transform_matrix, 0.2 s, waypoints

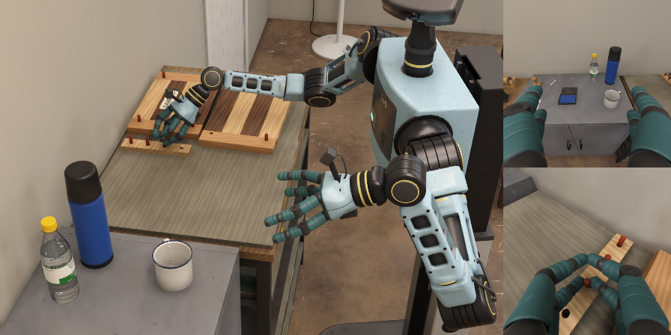R 643 -361 66, 69 32 -64, 42 -91 0, 0, tips 19 -6 131, 19 7 130, -19 11 131, -19 -11 132. L 386 374 407, 90 -24 -38, -27 -96 -4, 112, tips 19 66 131, 19 -66 131, -19 -66 131, -19 66 131. Base. Camera 507 1335 1222, -6 -80 -60, -100 8 -1
right matrix: 0.582 0.422 0.695 0.643 0.271 -0.907 0.323 -0.361 0.766 0.000 -0.642 0.066; gripper: 0.000; thumb: 0.019 -0.006 0.131; index: 0.019 0.007 0.130; middle: -0.019 0.011 0.131; ring: -0.019 -0.011 0.132
left matrix: 0.353 -0.269 0.896 0.386 -0.134 -0.962 -0.236 0.374 0.926 -0.036 -0.376 0.407; gripper: 0.112; thumb: 0.019 0.066 0.131; index: 0.019 -0.066 0.131; middle: -0.019 -0.066 0.131; ring: -0.019 0.066 0.131
base: 0.000 0.000 0.000

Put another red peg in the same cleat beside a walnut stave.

right matrix: 0.585 0.426 0.690 0.633 0.274 -0.905 0.326 -0.363 0.763 -0.002 -0.646 0.111; thumb: 0.019 -0.004 0.130; index: 0.019 0.003 0.129; middle: -0.019 0.005 0.129; ring: -0.019 -0.004 0.129
left matrix: 0.353 -0.269 0.896 0.386 -0.134 -0.962 -0.236 0.373 0.926 -0.037 -0.375 0.407
base: 0.000 0.000 -0.001
